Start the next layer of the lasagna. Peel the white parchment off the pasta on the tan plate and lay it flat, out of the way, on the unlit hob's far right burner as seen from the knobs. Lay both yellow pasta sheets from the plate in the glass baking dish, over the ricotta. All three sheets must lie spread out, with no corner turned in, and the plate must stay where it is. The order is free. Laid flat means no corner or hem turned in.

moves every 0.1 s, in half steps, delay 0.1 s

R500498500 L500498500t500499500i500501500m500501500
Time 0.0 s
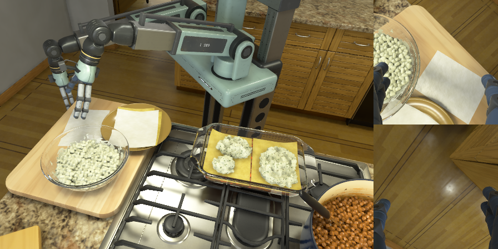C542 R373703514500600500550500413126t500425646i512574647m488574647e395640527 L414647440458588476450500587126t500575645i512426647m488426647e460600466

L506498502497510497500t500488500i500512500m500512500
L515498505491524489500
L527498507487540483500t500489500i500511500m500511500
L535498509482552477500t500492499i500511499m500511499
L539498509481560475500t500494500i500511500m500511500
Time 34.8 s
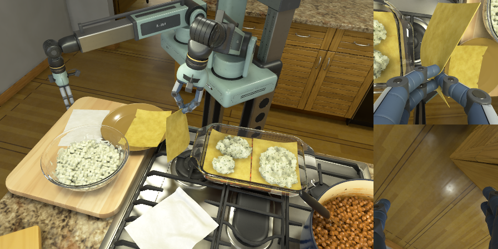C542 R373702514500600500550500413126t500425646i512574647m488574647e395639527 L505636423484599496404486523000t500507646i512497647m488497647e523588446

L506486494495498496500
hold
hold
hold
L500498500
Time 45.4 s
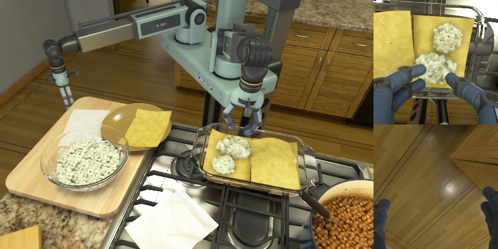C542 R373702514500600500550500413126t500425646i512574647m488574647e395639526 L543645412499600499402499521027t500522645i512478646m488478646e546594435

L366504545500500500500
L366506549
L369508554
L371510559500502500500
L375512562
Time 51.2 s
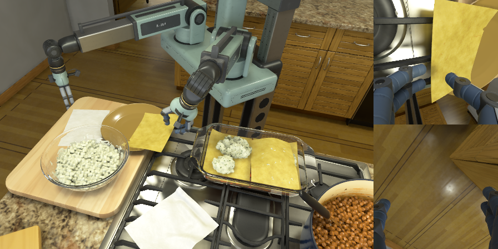C542 R373702514500600500550500413126t500425646i512574647m488574647e395639526 L496668436470591528412462528027t500522645i512479647m488478646e523616442

L499518504503496499500t500503500i500497499m500498500
L496538507505492497500
L492548512507492498500
L487544513504494499500i500499500
L483532513503496499500
L480520510
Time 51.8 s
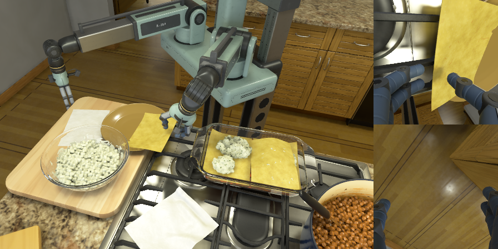C542 R373702514500600500550500413126t500425646i512574647m488574647e395639527 L495674438470591530410462523032t500525645i512476646m488477646e522622443

L483510507
hold
hold
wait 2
Lt500495500i500505500m500504500
hold
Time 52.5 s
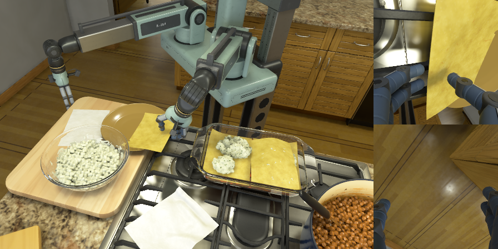C542 R373702514500600500550500413126t500425646i512574647m488574647e395639527 L492678439470591530410463522032t500525645i512476646m488476646e520624444

hold
Lt500495500i500505500m500504500
Lt500495500i500504500m500504500
Li500504500m500504500
Lt500495500i500505500m500504500
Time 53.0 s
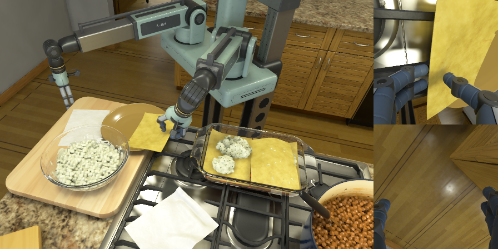C542 R373702514500600500550500413126t500425646i512574647m488574647e395639527 L492678439470591530410463522019t500518645i512483646m488482646e520624444

Lt500495500m500504500
Lt500495500i500505500m500504500
Lt500495500i500505500m500504500
Lt500495500i500505500m500504500
Lt500495500i500505500m500504500
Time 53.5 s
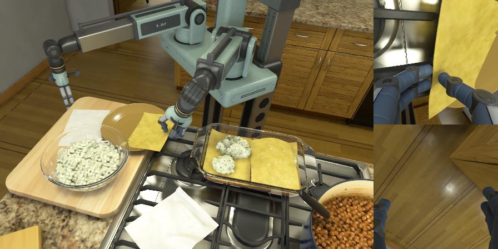C542 R373702514500600500550500413126t500425646i512574647m488574647e395639527 L492678439470591530410463522007t500511645i512489647m488487646e520624444

Lt500495500i500505500m500504500
Lt500495500i500505500m500504500
Lt500495500i500505500m500505500
Lt500494500i500506500m500499500
Lt500497499i500503499m500502500
